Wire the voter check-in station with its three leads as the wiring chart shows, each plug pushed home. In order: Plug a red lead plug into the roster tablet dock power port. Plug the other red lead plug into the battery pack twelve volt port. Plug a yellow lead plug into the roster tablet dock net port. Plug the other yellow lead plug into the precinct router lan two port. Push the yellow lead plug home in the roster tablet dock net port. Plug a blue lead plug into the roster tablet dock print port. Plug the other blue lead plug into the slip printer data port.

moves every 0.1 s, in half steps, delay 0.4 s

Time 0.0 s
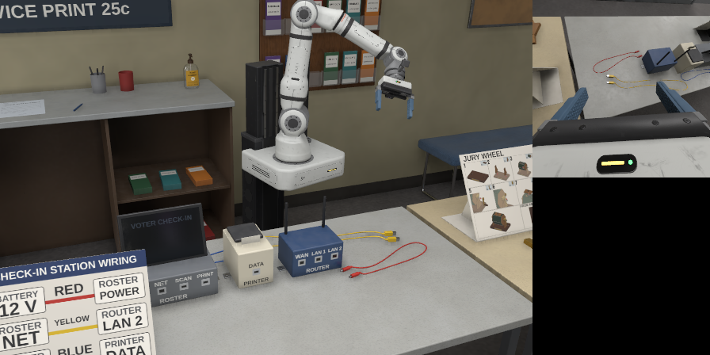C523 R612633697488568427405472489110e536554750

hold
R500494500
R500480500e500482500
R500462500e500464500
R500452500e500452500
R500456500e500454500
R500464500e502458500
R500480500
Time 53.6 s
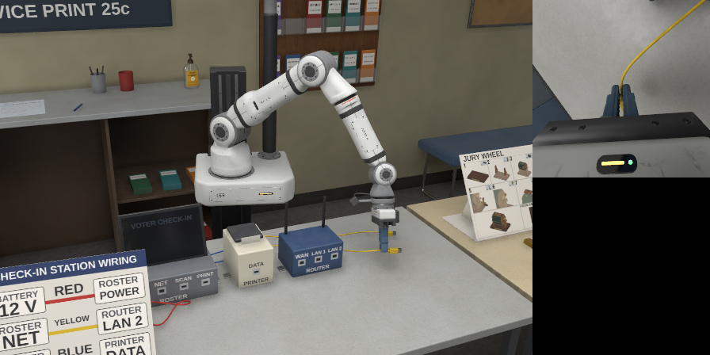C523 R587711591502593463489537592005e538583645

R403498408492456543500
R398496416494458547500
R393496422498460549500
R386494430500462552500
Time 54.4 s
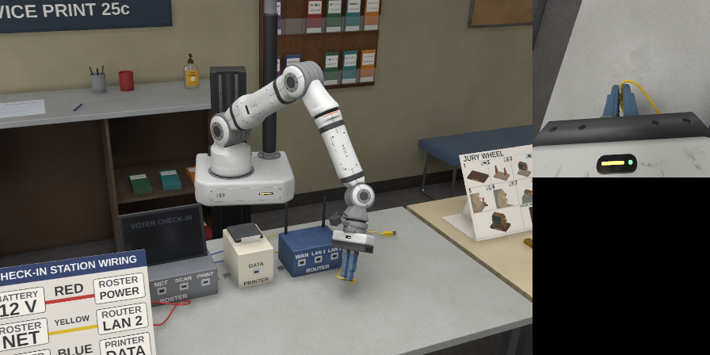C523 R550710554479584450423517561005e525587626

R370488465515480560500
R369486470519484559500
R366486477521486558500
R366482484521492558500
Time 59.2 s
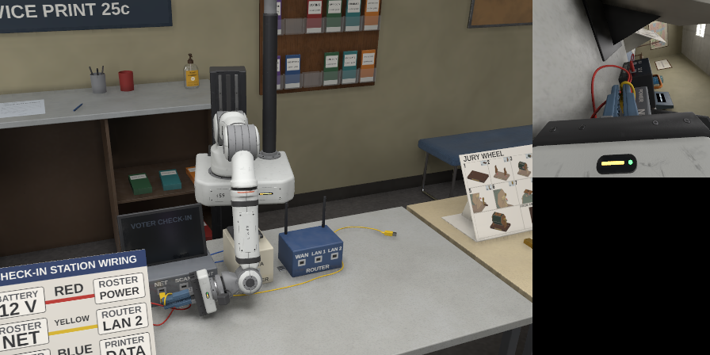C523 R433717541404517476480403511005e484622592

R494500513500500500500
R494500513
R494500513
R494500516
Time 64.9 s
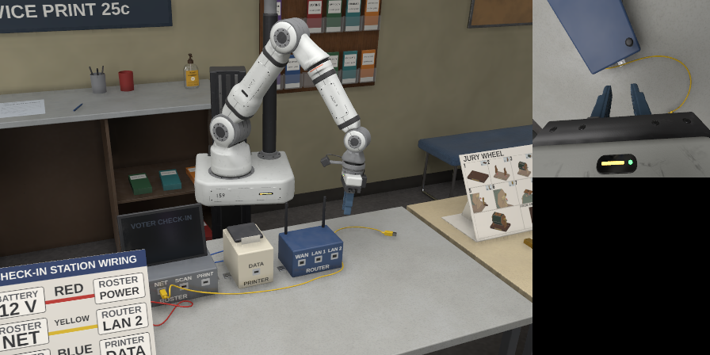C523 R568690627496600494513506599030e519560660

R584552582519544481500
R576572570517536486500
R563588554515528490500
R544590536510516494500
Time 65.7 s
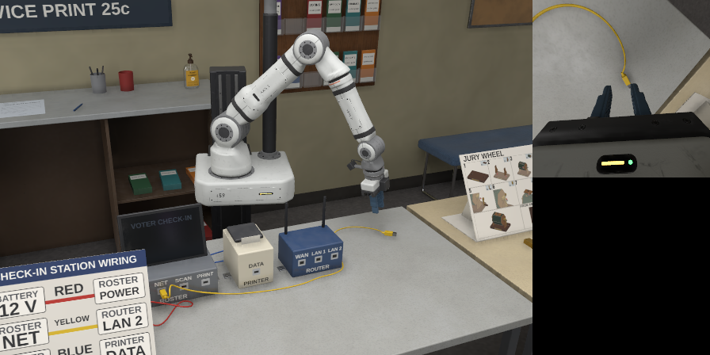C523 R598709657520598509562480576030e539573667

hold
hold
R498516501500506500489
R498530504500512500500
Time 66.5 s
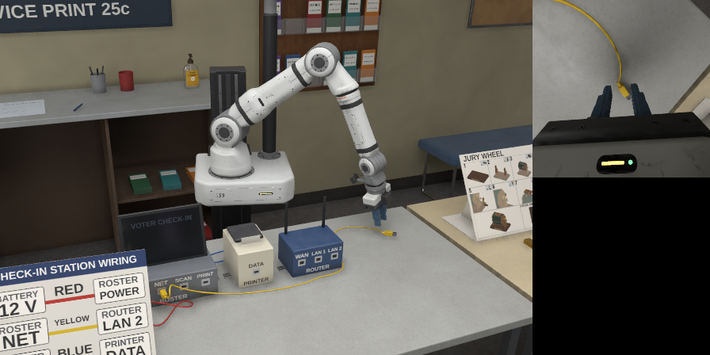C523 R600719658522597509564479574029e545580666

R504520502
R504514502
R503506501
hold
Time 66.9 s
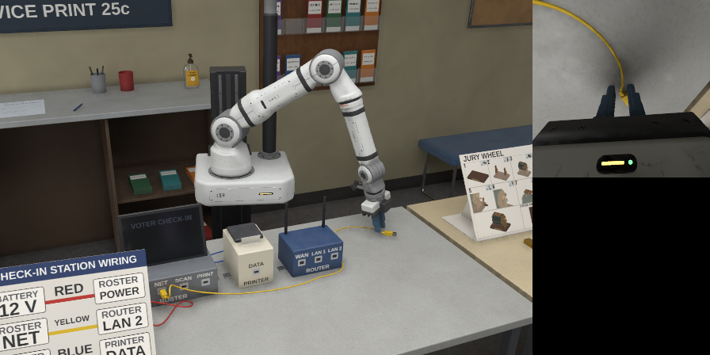C523 R601727659522597507569479570019e550586666

hold
R503502501
R504500500
hold
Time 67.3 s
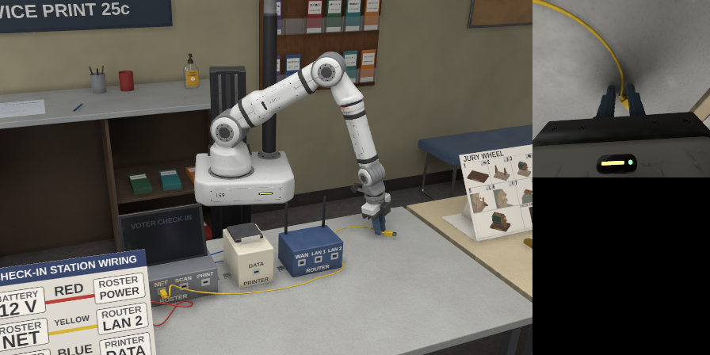C523 R601728659522597507569480570018e550587666

hold
hold
R500500500500500500481
hold
hold
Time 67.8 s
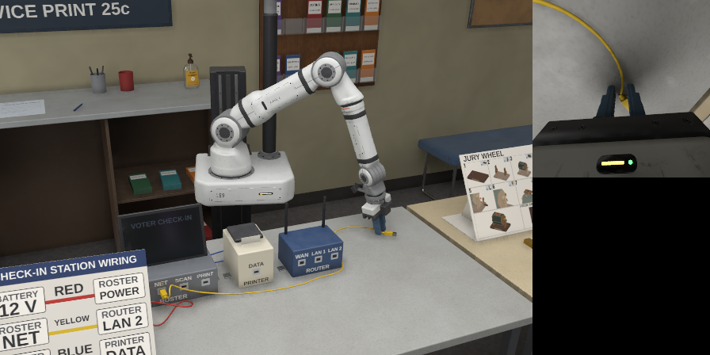C523 R601728659522597507569480570019e550587666

hold
hold
hold
hold
hold
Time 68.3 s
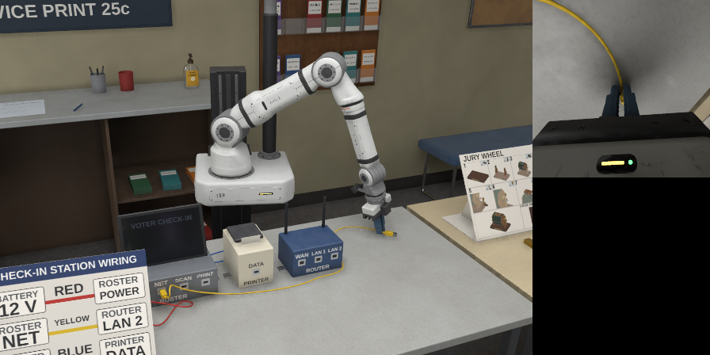C523 R601728659522597507569480570005e551587666

R500490500
R500478500
R501450490496498498500
R498432475489494498500
R495434444478482495500
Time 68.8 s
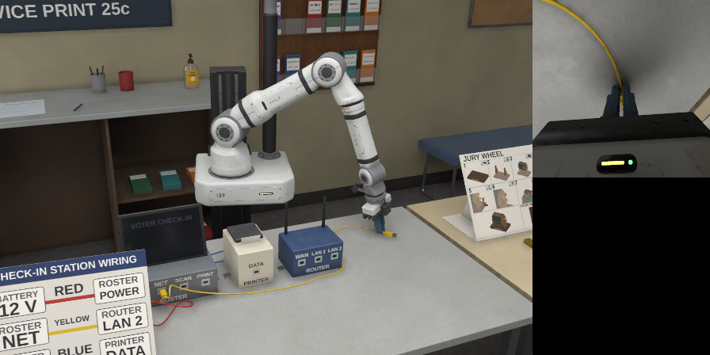C523 R601728659522597507569480570005e550587666

R494452416467472493500
R497474402463462491500
R498486404463458491500
R497494418469458492500
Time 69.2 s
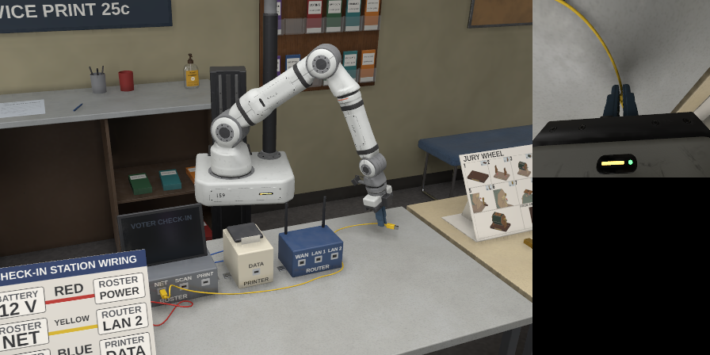C523 R601717654524597501564483575005e544579666

R499496436476464492500
R500498448481470493500
R499496451482474495500
R497496452482474495500
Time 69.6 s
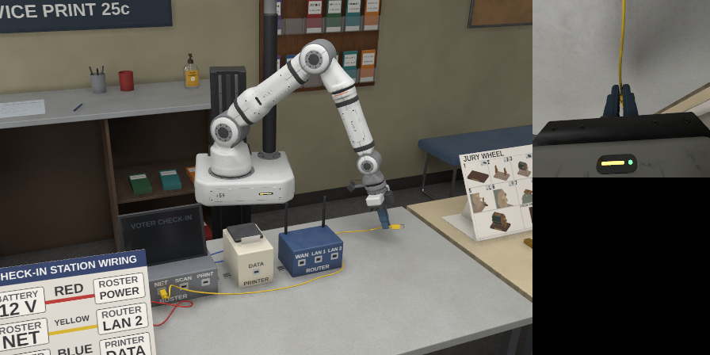C523 R601713637531594487544498590005e541577662

R496494438476468492500
R493490412465456489500
R493484393458444487500
R494482394460438483500
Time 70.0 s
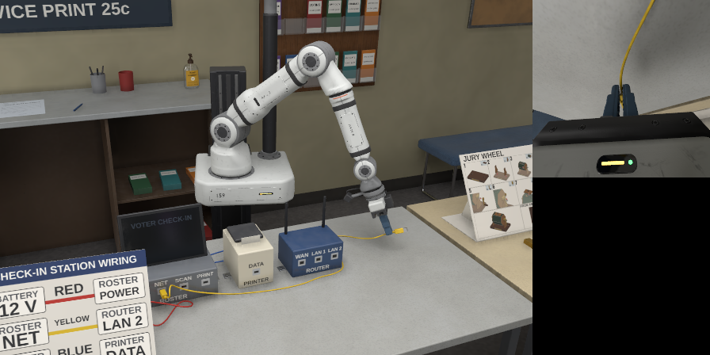C523 R601712626539590482521510597005e539577656

R495482418468438483500
R493488448479442482500
R484492465484442482500
R473494465485438481500
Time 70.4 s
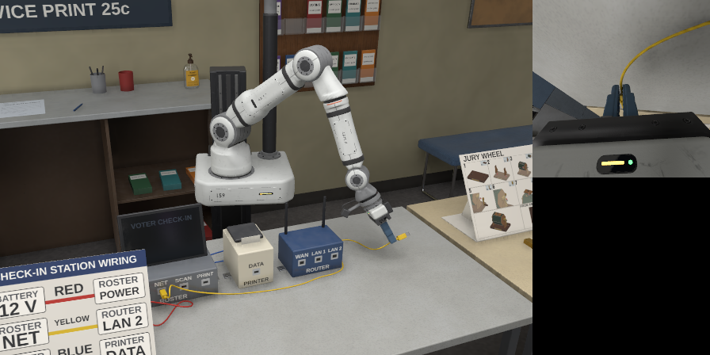C523 R600710607555581478488534593005e534580644

R459490458482434476500
R448486448477432467500
R434484445472434461500
R419484448472436456500
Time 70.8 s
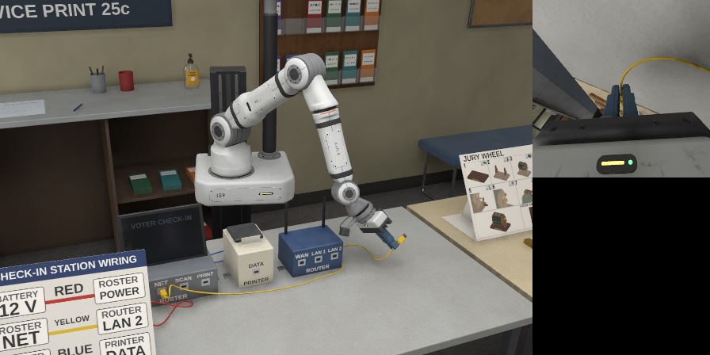C523 R598708598571570494458549576005e527584631

R404486457474442455500
R393488467477448457500
R387490475481456460500
R388496484485464462500
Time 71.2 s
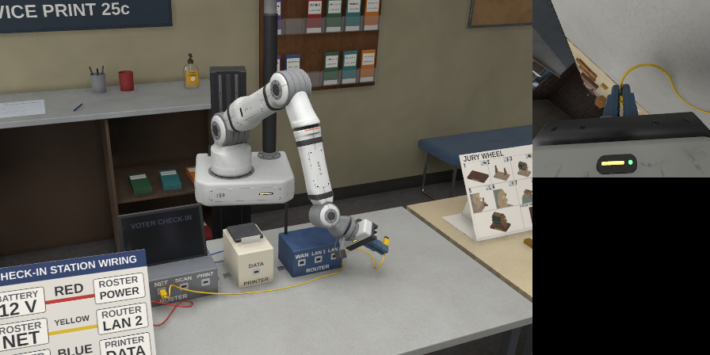C523 R585705587584552519446572542005e514593614

R406506499489472469500
R447518513494482480500
R485524521498490489500
R507520519500496496500
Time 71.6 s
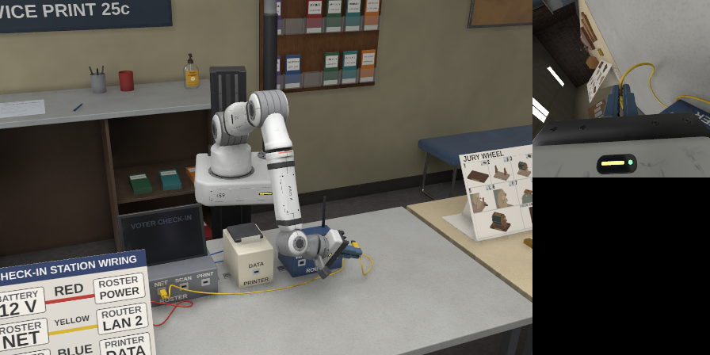C523 R563703581586531540460590516005e498604601

R510510512
R506504506
R504502502
hold
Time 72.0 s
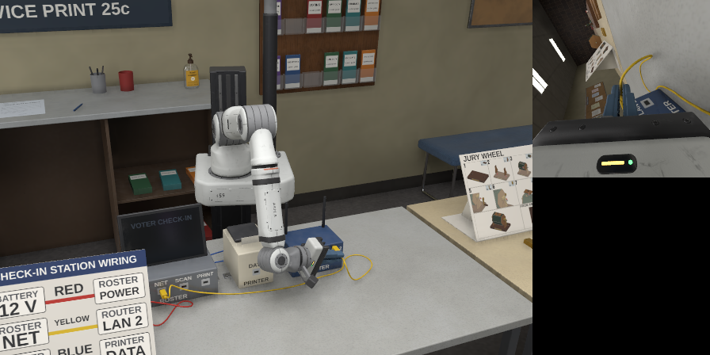C523 R557707584585523547469594510005e495611598

hold
R505512504499498498500
R507524507498498497500
R510530508498496497500
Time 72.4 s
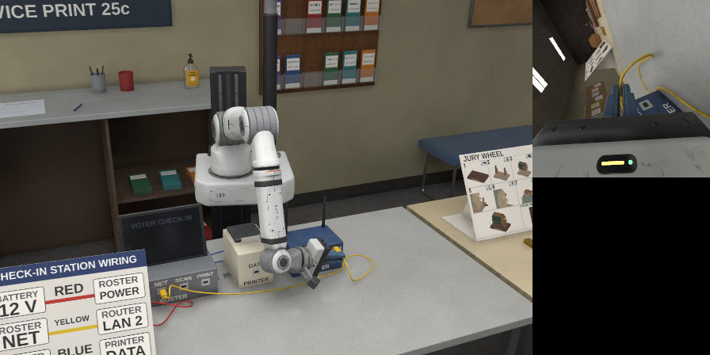C523 R558707585585523547469594510005e496611598

R509526506498496497500
R506524506
R506522506499498498500
R505518504499498498500
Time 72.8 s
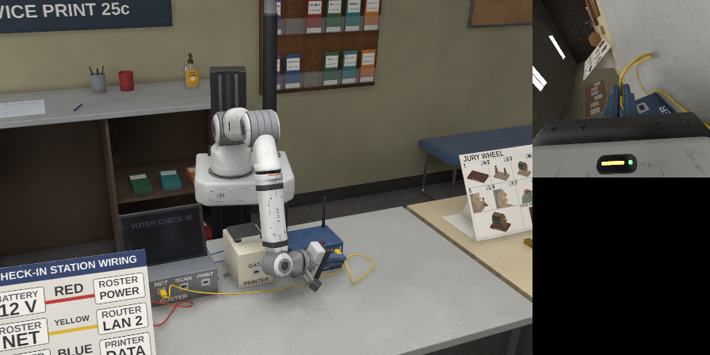C523 R559711586585522548470595509005e497615597

R503514505498498497500
R500512504
R500508504
R501504502
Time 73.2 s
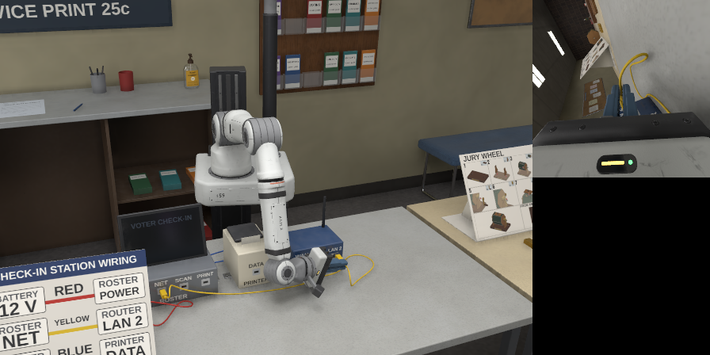C523 R560715587584521550472596507005e499619596

hold
hold
hold
hold
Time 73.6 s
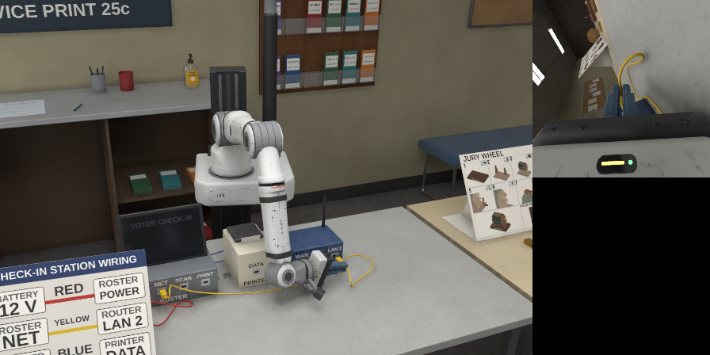C523 R560717587584521550473596506005e499621596

R499498503
R496498505
R495498508
R495500510
R498500511
R498500511
R496500512
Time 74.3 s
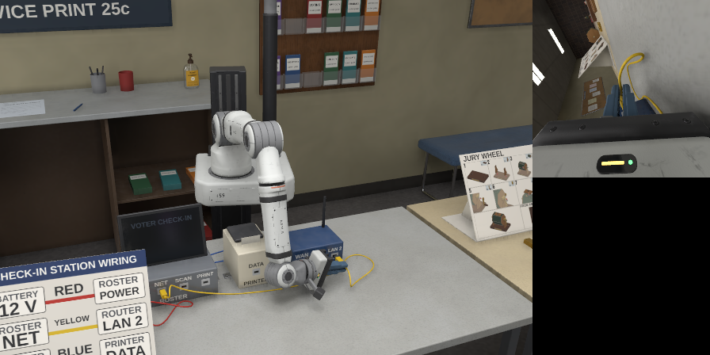C523 R560717588584521550472596506005e499621596

R495500515
R495500515
R495500518
R494500520
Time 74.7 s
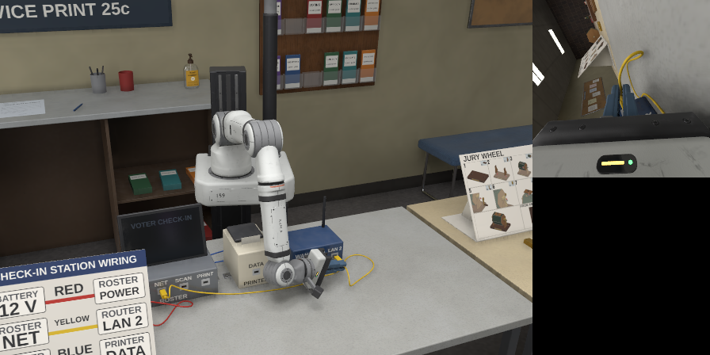C523 R560717589584521549473596506005e499620596

R495500522
R495500518
R494500520
hold
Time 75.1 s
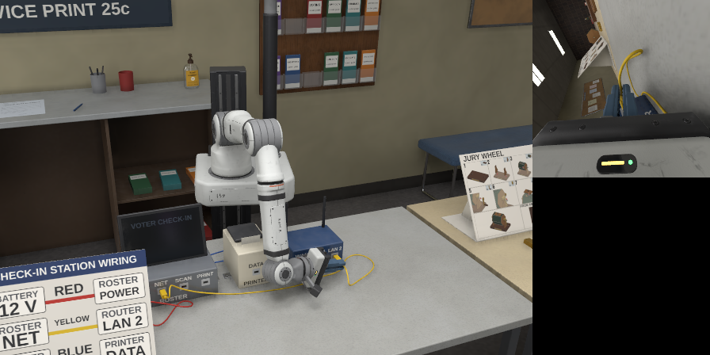C523 R559717590585521549473596506005e499619596

hold
hold
R498500511
R499500503
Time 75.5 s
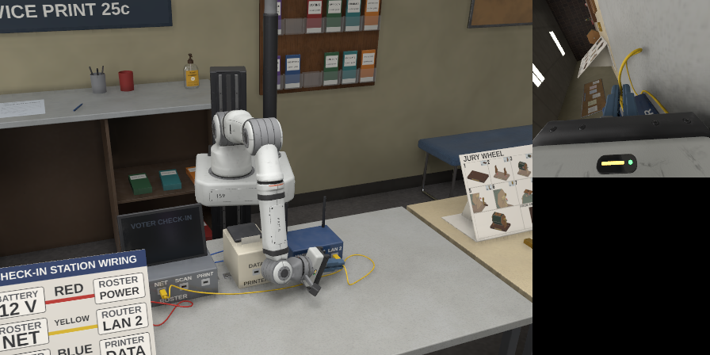C523 R559717591585521548473596506005e498618596

R500500500
hold
R499500498
hold
hold
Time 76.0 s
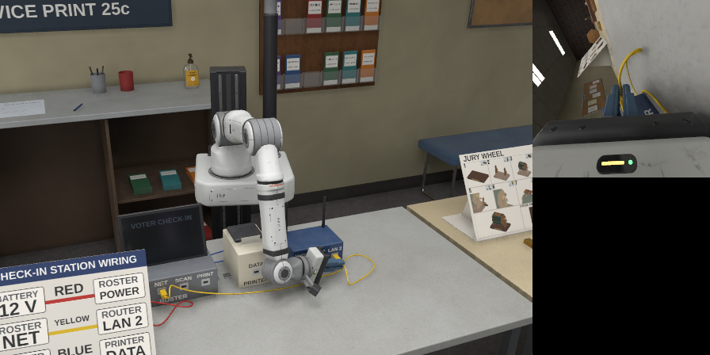C523 R559717591584521549473596506005e499619596

R499500498500500500525
hold
hold
hold
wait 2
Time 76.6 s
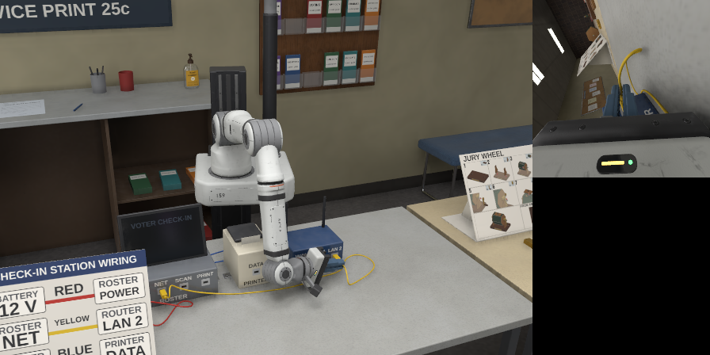C523 R559717591584521550473596506005e499620596

hold
hold
R496498498
R488496493
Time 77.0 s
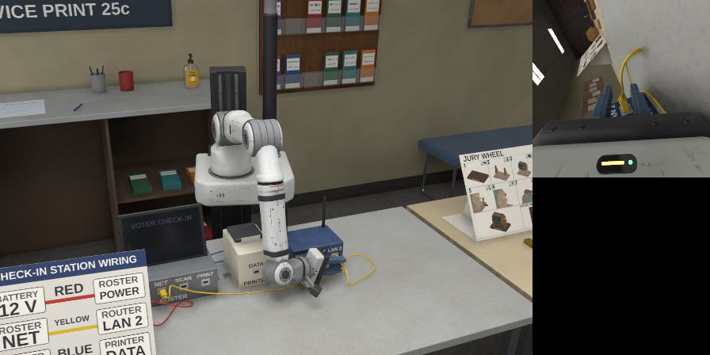C523 R559717591584521550472596506030e499620596

R476490482
R459478469
R442466454499502503500
R425456439499506506500
R415454431499514513500
R409458425497524521500
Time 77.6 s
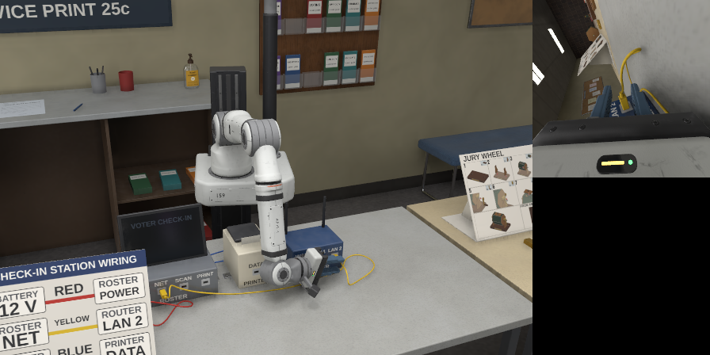C523 R556717589584521550473596506030e497619595

R407462422495534529500
R404468421497546535500
R402474422498558542500
R401478424499568543500
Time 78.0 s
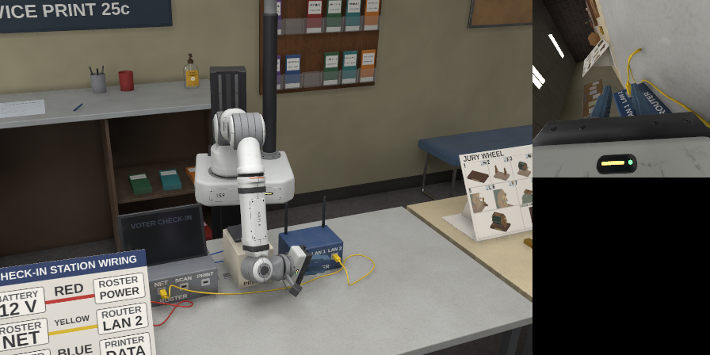C523 R540708576586526544467594508030e482610595

R402482430503574541500
R404486436505576537500
R407488444508578535500
R408486450509582532500
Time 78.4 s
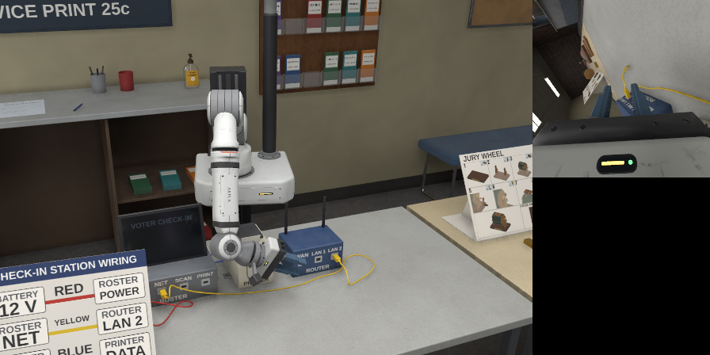C523 R524703562587546519451586518030e472597600

R409484454506584527500
R408480450501584521500
R407478455502584518500
R408482469507586515500
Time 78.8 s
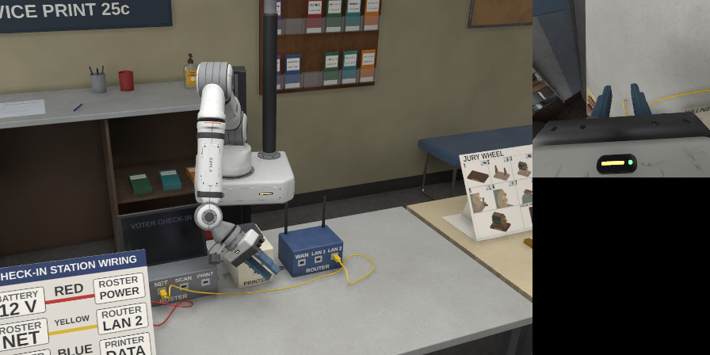C523 R502699547567569475449568552030e465578613

R411486488515586509500
R418490503521584503500
R425490505522582500500
R428486503518578498500
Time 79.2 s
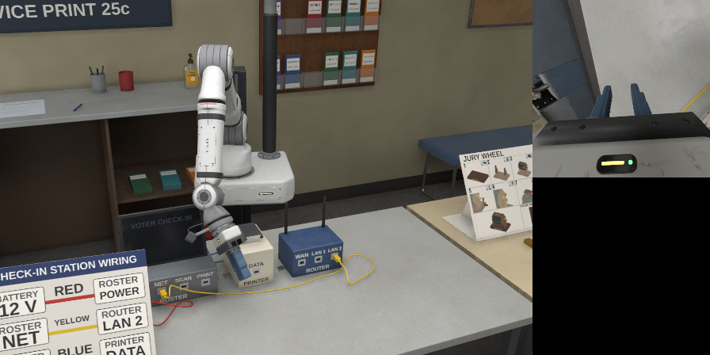C523 R483696538533578447478561576030e467571620

R425482498513578499500
R417478496512580500500
R416480502513582499500
R429488515521580489500
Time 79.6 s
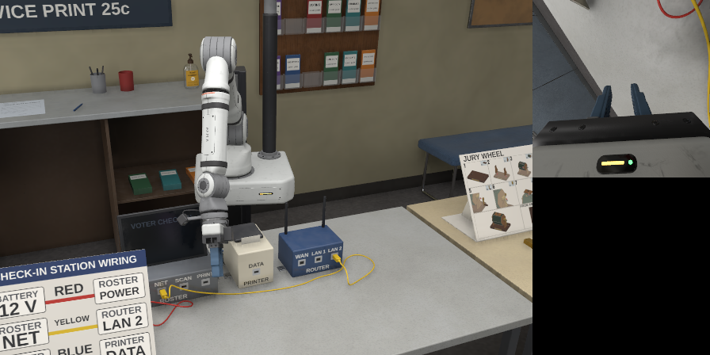C523 R467694538500586449524550583030e468568623

R441498526530574481500
R447504532538570473500
R445516533543562470500
R441544533548540471500
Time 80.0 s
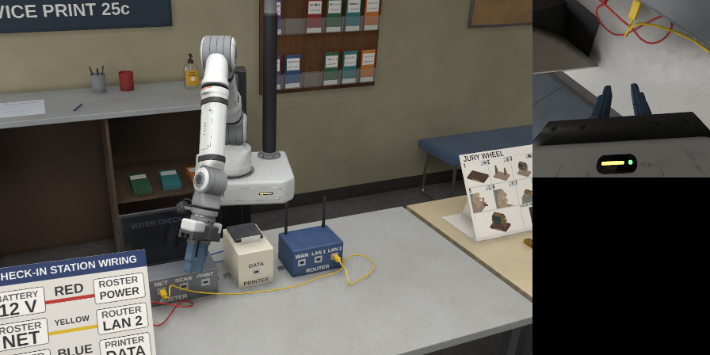C523 R452690538479590461561543566030e467568623

R442570532547516477500
R460580526532498487500
R480572517516492495500
R493550512
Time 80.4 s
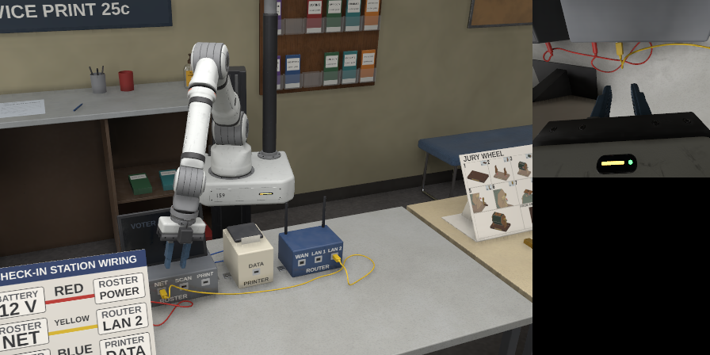C523 R441690544483598494592518535030e461573618

R497530507
hold
R501502502
hold
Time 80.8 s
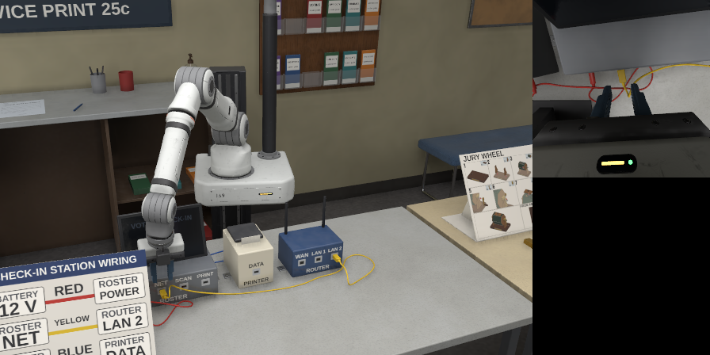C523 R433706549494598519594499534030e451589607

hold
hold
R499514503500500500496
R499530506
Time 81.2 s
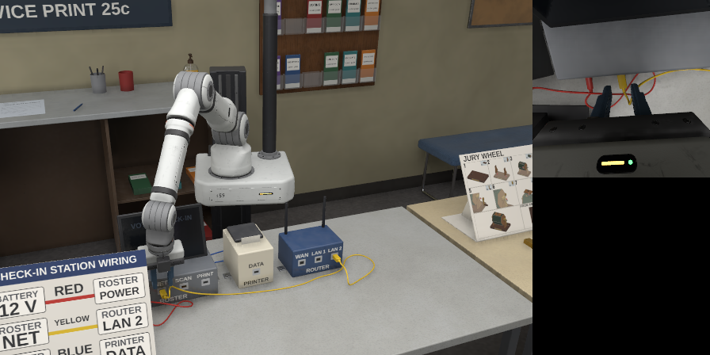C523 R432709550494598518594500534030e451589607

R497540507
R497538507
R497530507
R499522506
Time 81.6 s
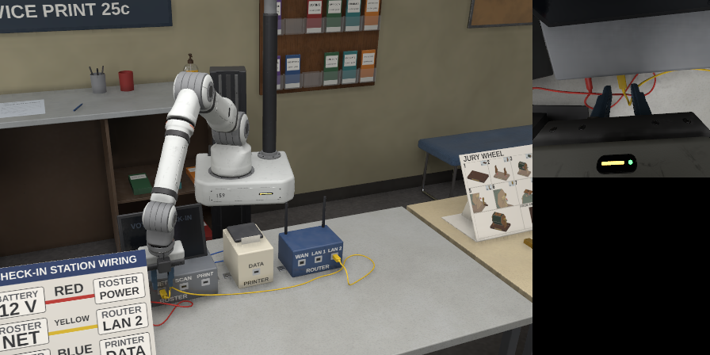C523 R432711550494598518594500534030e451591606

R499514503
R498508501
R500504500
hold
